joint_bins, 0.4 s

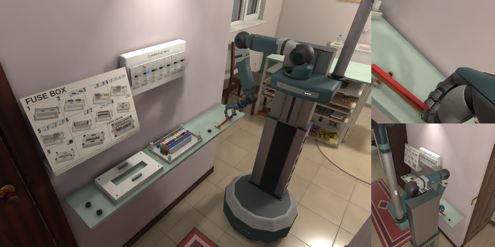R joints 91 82 124 -68 0, 72 -351 50, 0 -9 -100, -1 -100 9, 5, tips 15 35 124, 21 55 125, 4 55 125. Torso joints 888. Base. Camera 1352 326 936, -64 -53 -56, -65 76 3

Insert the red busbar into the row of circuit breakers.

131 83 137 164 122 0 128 128 128 128 128 128 128 128 128 128 128 128 128
